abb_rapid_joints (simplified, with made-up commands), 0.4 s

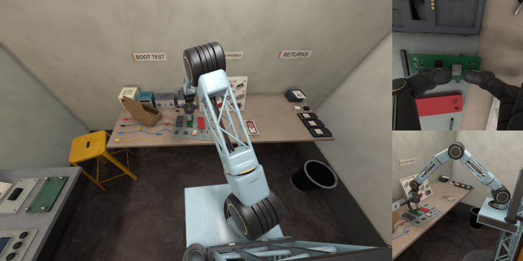R joints -20 49 -8 93 7 34 16, 791 174 829, 10 -1 -99, 99 -12 10, 17, tips 0 -21 158, 30 122 159, 0 19 160, -30 124 157. Torso joints 495. Camera 15 197 1639, 61 -6 -79, -9 -100 0
MoveAbsJ [-19.8,48.5,-8.2,92.8,7.3,33.6,15.5], v10, fine, tool0;
g_MoveTo 16.8;
Set_thumb [0.0,-21.1,157.8];
Set_index [30.3,122.4,159.1];
Set_middle [0.0,19.0,160.2];
Set_ring [-30.3,124.2,156.8];
Set_torso [495.2];

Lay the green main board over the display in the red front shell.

MoveAbsJ [-20.5,49.2,-8.7,92.9,7.1,32.5,16.1], v30, fine, tool0;
g_MoveTo 16.9;
Set_thumb [0.0,-21.2,157.8];
Set_index [30.3,125.6,155.9];
Set_middle [0.0,19.1,160.1];
Set_ring [-30.3,124.1,156.9];
